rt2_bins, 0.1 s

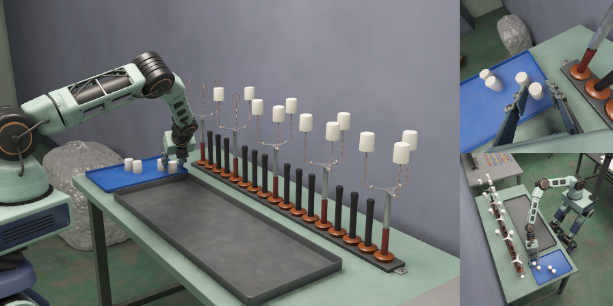R 712 244 46, 34 62 -70, 88 -48 0, 46. Base. Camera -505 -1156 696, 70 64 -32, 67 -74 -2

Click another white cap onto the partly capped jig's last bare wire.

0 128 128 128 128 128 128 245 128 128 128
